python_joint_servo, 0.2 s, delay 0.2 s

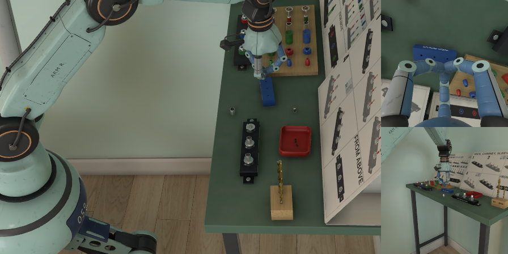R joints -28 36 71 -6 64 -44, 519 279 53, 1 0 -100, 28 96 0, 0, tips 0 -7 133, 6 3 133, -6 3 133. Torso joints 191. Camera 552 -797 958, -16 70 -70, 99 8 -15
arm.servo_j([-0.489, 0.627, 1.233, -0.099, 1.113, -0.765])
arm.gripper.move(0.000)
arm.move_thumb(0.000, -0.007, 0.133)
arm.move_index(0.006, 0.003, 0.133)
arm.move_middle(-0.006, 0.003, 0.133)
torso.move(0.191)

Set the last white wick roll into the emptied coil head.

arm.servo_j([-0.398, 0.489, 1.423, -0.084, 1.051, -0.746])
arm.move_thumb(0.000, 0.000, 0.128)
arm.move_index(-0.004, -0.002, 0.124)
arm.move_middle(0.004, -0.003, 0.125)
